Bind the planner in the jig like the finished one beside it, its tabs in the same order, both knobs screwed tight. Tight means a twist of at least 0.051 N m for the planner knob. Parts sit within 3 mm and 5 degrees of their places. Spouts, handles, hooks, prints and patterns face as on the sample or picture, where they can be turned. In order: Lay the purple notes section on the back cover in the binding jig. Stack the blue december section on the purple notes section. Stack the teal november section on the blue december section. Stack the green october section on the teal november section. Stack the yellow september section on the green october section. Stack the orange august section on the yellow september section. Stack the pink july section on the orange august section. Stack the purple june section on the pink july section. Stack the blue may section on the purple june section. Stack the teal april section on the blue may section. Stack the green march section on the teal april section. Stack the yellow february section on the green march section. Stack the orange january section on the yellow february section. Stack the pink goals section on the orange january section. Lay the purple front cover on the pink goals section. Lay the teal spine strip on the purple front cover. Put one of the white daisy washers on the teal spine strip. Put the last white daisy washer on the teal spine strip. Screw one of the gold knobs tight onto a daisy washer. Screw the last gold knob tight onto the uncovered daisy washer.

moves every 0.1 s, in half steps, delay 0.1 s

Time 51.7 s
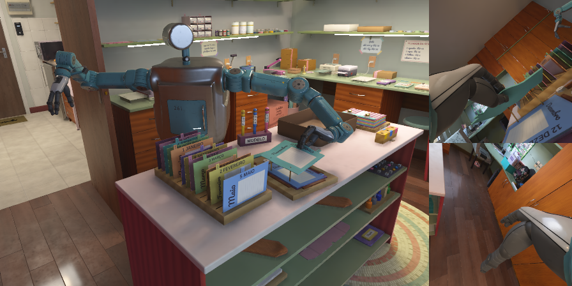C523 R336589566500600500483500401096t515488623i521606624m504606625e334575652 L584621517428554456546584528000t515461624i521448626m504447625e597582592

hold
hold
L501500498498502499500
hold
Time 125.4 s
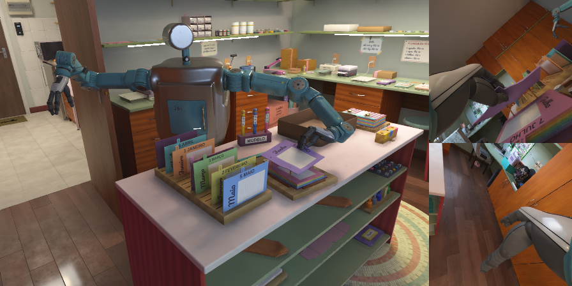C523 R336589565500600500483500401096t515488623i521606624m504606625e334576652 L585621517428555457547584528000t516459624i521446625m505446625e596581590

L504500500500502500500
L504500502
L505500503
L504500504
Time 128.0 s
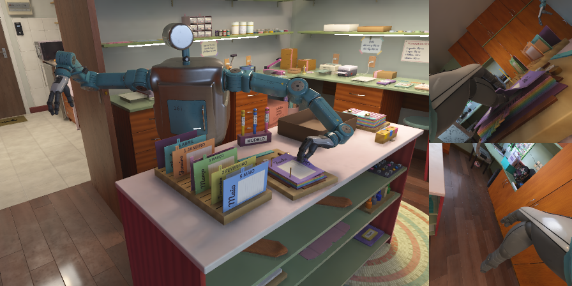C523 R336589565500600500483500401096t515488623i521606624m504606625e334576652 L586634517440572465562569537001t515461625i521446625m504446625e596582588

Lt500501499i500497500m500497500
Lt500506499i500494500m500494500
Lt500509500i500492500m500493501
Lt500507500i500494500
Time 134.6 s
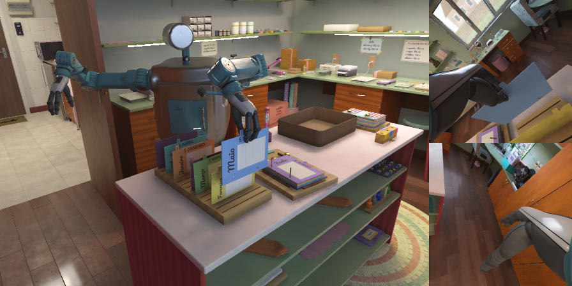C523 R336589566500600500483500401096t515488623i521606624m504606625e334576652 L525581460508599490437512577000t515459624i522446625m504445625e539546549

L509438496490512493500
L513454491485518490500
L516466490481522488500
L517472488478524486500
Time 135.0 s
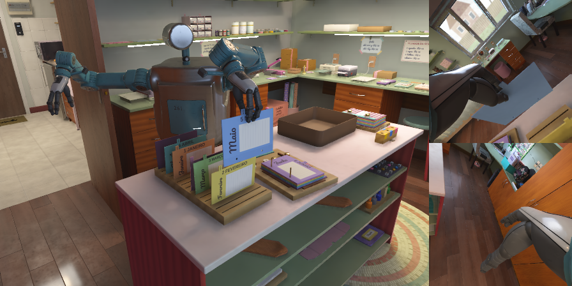C523 R336589565500600500483500401096t515488623i521606624m504606625e334575652 L527569459512597481447523581000t515459624i522446625m504445625e544542552

L519476489478526486500
L519480489477528488500
L521486490476528490500
L521490490475528492500
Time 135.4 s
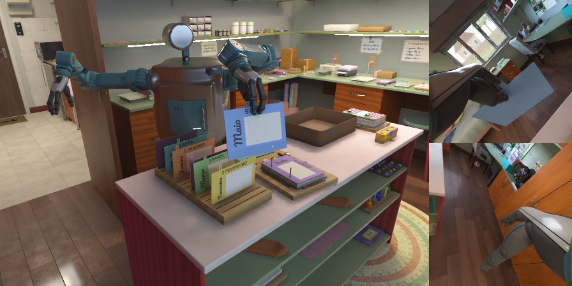C523 R336589565500600500483500401096t515488623i521606624m504606625e334575652 L531564456516591462466541585000t515459624i522446625m504445625e557542556

L521496490474528494500
L522500491476528495500e558522527
L523504494475528496500e555522528
L524506497474528498500
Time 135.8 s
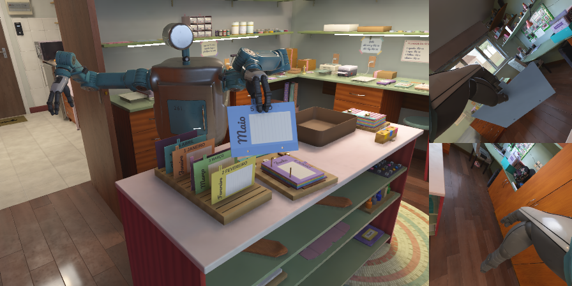C523 R336589565500600500483500401096t515488623i521606624m504606625e334576652 L536563453509580441488560579000t515459624i522446625m504445625e570547562

L525510499476530499500
L526512502478530500500
L527512505479530501500
L525510508479532503500
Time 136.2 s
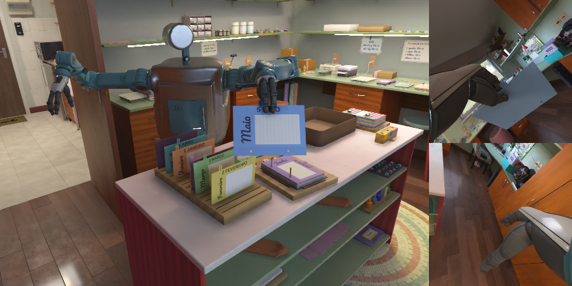C523 R336589565500600500483500401096t515488623i521606624m504606625e334575652 L540564453497570429503572570000t515459624i522446625m504445625e580555568

L527508514480534503500
L527506518482534504500
L526504524484534505500
L526506529487534504500
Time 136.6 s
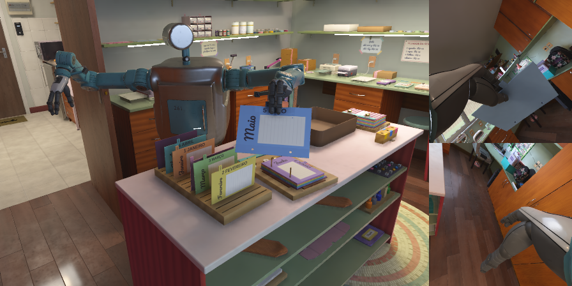C523 R336589565500600500483500401096t515488623i521606624m504606625e334575652 L545565456477559423517581556000t515459624i522446625m504445625e587563574

L527504536487536507500
L527506540487536507500
L528512546489536508500
L531518554490536506500
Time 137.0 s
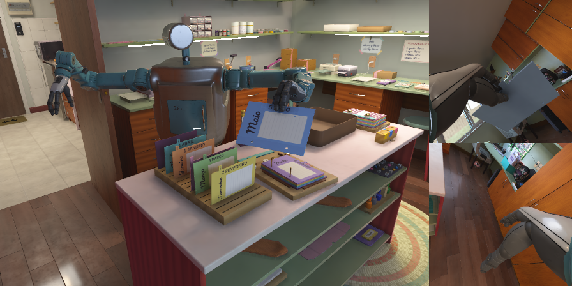C523 R336589566500600500483500401096t515488623i521606624m504606625e334575652 L550566464454550426527587543000t515459624i522446625m504445625e591567579

L534526562492536507500
L536536570492536507500
L539548574494532508500
L543556575495528506500
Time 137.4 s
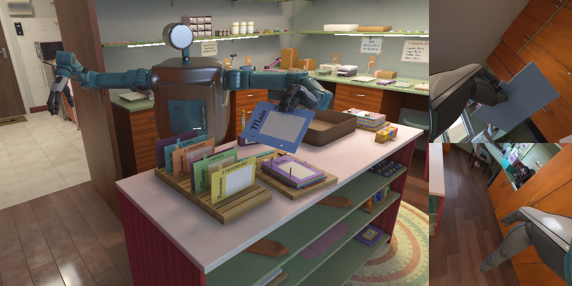C523 R336589565500600500483500401096t515488623i521606624m504606625e334575652 L557573478434543438531590529000t515459624i522446625m504445625e594571584

L543562575498524504500
L542568573499518502500
L542572568499514502500t502488496m501505498
L543574566500510500500
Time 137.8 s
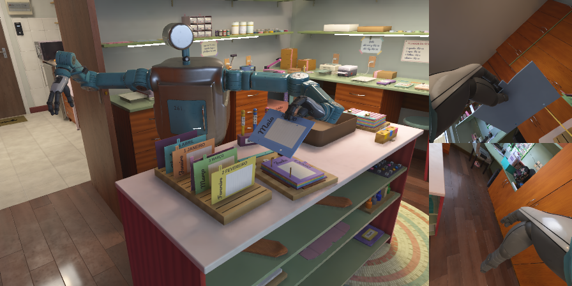C523 R336589565500600500483500401096t515488623i521606624m504606625e334575652 L566586495425540448533592522000t515459624i522446625m504445625e596575589

L542576564503508499500
L543578562504506497500
L540574554
L534566544503500495500
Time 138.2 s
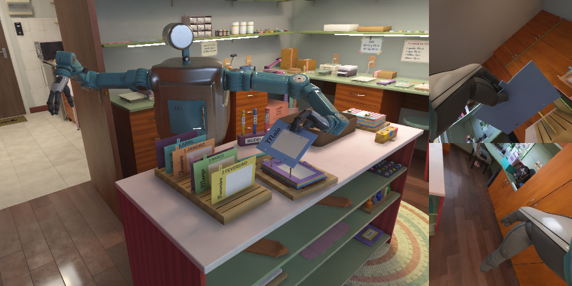C523 R336589565500600500483500401096t515488623i521606624m504606625e334575652 L576603509422541452535591522000t516459625i522446625m504445625e598578592

L528556534505500491500
L524546523508500488500
L520540514508500488500
L517538511508500488500
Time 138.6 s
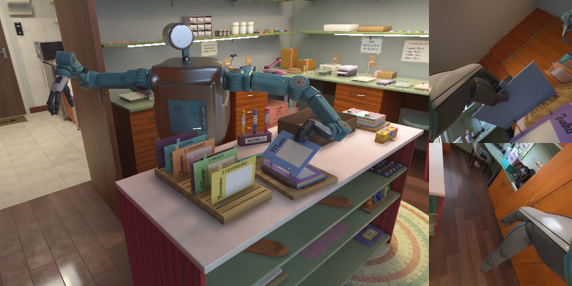C523 R336589566500600500483500401096t515488623i521606624m504606625e334575652 L582614515425548453540588525000t516459625i522446625m504445625e597580592

L513532509507502490500
L509522505504502493500
L505510503503500495500
L502504501
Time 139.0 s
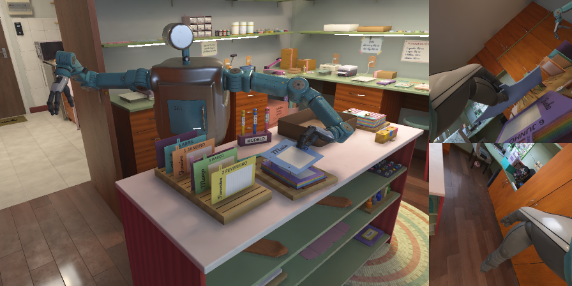C523 R336589565500600500483500401096t515488623i521606624m504606625e334575652 L585621517428554456546584528000t516459625i522446625m504445625e597581591

hold
hold
hold
hold
L502500501500498500500
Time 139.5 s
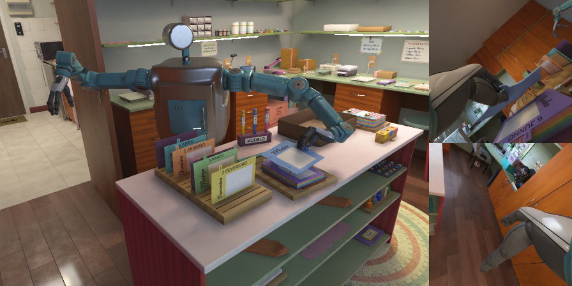C523 R336589565500600500483500401096t515488623i521606624m504606625e334575652 L585621517429555456547584529000t516459625i522446625m504445625e597581591

hold
L504500500
L506500501
L505500503
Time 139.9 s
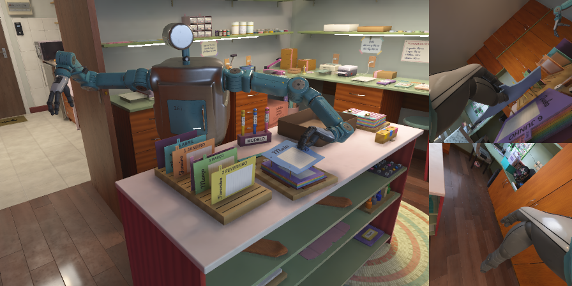C523 R336589565500600500483500401096t515488623i521606624m504606625e334575652 L586621517429555455546584529000t516459625i522446625m504445625e597581591

L503500504
L503500504
L504500502
L504502502
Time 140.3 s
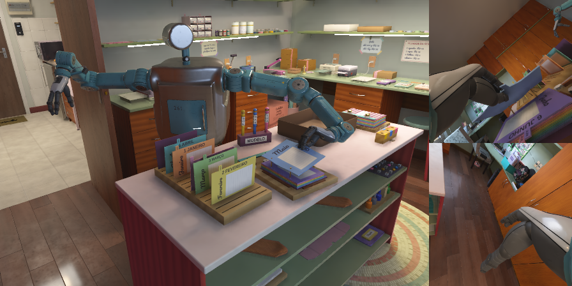C523 R336589565500600500483500401096t515488623i521606624m504606625e334575652 L586621518429555456546584529000t516459625i522446625m504445625e597581591

L504506502
L502510501
L500514500502500496500
L498520499505500489500
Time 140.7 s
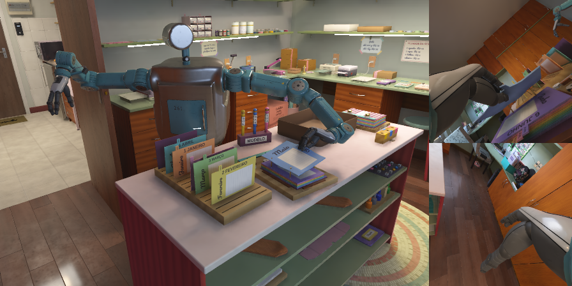C523 R336589565500600500483500401096t515488623i521606624m504606625e334575652 L586623518430556456547583530000t516459625i522446625m504446625e597582591

L496528498510500485500
L496532498511500483500
L499534497512500481500
L499530497510500485500
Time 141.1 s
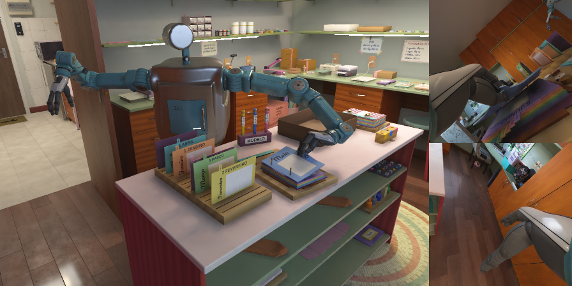C523 R336589565500600500483500401096t515488623i521606624m504606625e334575652 L586631517438568461558573536000t516459625i522446625m504446625e597582591

L498522499505500489500
L498512499503500495500
hold
hold
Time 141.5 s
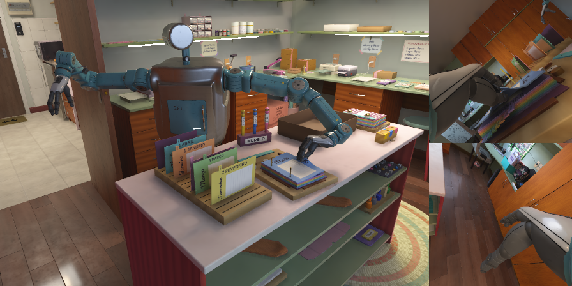C523 R336589565500600500483500401096t515488623i521606624m504606625e334575652 L586633517441571462560570538000t516459625i522446625m504446625e597582591

Lt502491497i499506498m500503499
Lt501497499i500502499m500501499
Lt500501500i500499500m500499500
Lt500501500i500498500
Lt500501500i500498500m500498500
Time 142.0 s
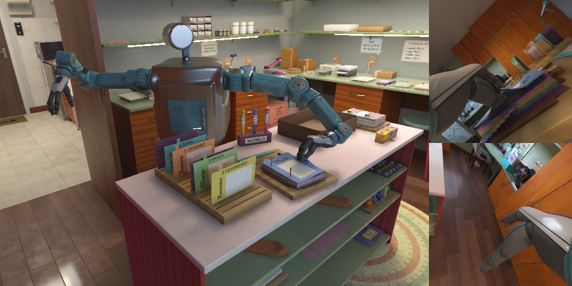C523 R336589565500600500483500401096t515488623i521606624m504606625e334575652 L586633517441571462560570538001t516461625i522445625m504445625e597582591

Lt500502500i500497500m500497500
Lt500506499i500494500m500494500
Lt500510499i500492500m500493500
Lt500507499i500495500
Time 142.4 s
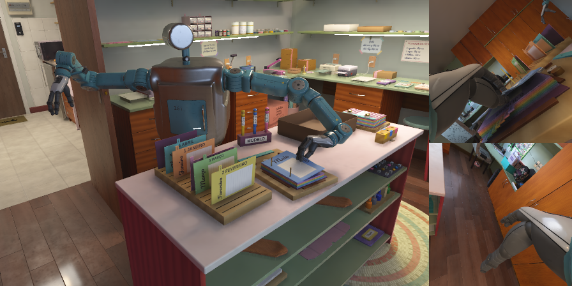C523 R336589565500600500483500401096t515488623i521606624m504606625e334575652 L586633517440571462560570538011t516466624i522439625m504440625e597582591

hold
hold
L500498500
L502498501t499501501i499500500
L508498506
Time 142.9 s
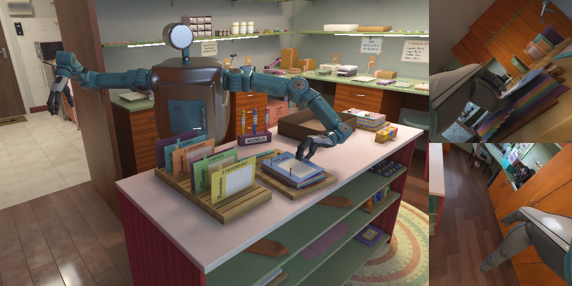C523 R336589565500600500483500401096t515488623i521606624m504606625e334575652 L586633517440571462560570538018t516470624i522437625m504437625e597581591

L519498512t499500500
L530498520t500499500
L536498523
L523496516500494500500
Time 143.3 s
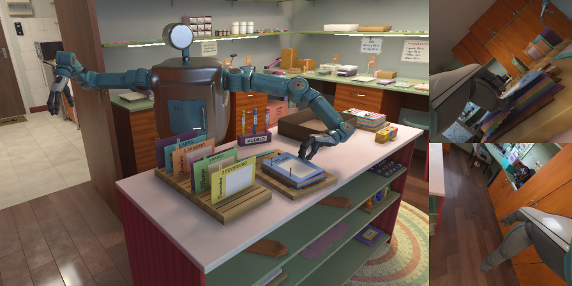C523 R336589565500600500483500401096t515488623i521606624m504606625e334575652 L591633520441571462560570538018t515470624i521437625m504437625e597582591

L504494504499488502500
L487488495496478504500
L470482489496470504500
L458476485496466504500
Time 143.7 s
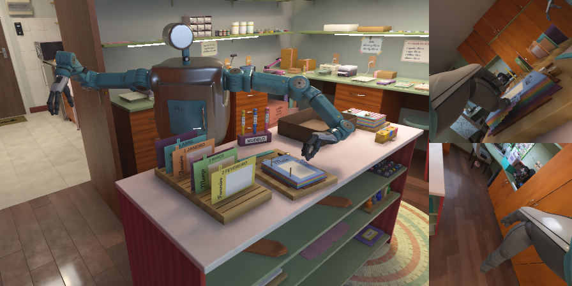C523 R336589565500600500483500401096t515488623i521606624m504606625e334575652 L591631521444569454554572543017t515469624i521437625m504437625e600577602

L448470483496464503500
L441464479499462502500
L433458477502462501500
L426454474504464497500
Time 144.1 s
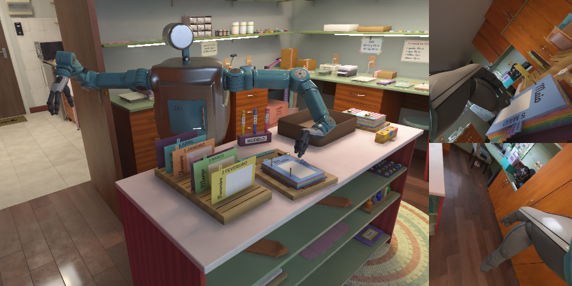C523 R336589565500600500483500401096t515488623i521606624m504606625e334575652 L580624516458567440539574555017t515469624i521437625m504437625e603572617

L424452473507468495500e500514540
L438460480509476496500
L455472486508484497500
L465478489508488497500
